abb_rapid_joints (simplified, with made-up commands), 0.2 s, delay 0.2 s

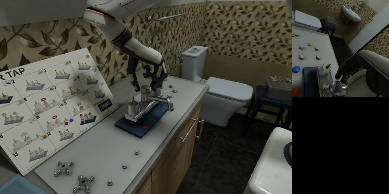R joints -20 34 77 -64 123 102, 601 97 153, 1 0 -100, -53 -85 -1, 42, tips 18 32 177, 34 96 178, 9 96 178, -14 59 83, -31 58 75. Torso joints 520. Base. Camera 192 515 453, 60 -61 -52, -72 -69 -2
MoveAbsJ [-20.4,33.8,76.6,-64.4,122.8,102.0], v10, fine, tool0;
g_MoveTo 42.5;
Set_thumb [17.9,32.5,176.5];
Set_index [34.1,96.2,177.9];
Set_middle [8.8,96.3,178.3];
Set_ring [-14.4,59.3,82.5];
Set_little [-30.8,58.2,74.7];
Set_torso [519.8];
Set_base [0.0,0.0,0.0];

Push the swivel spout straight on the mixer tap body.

MoveAbsJ [-23.5,24.1,91.0,-62.9,109.5,100.7], v300, fine, tool0;
g_MoveTo 45.1;
Set_thumb [20.4,33.4,176.5];
Set_index [33.6,100.2,177.8];
Set_middle [8.8,99.6,178.4];
Set_ring [-14.4,57.7,91.5];
Set_little [-30.4,56.6,81.8];
Set_base [0.0,-0.2,0.0];
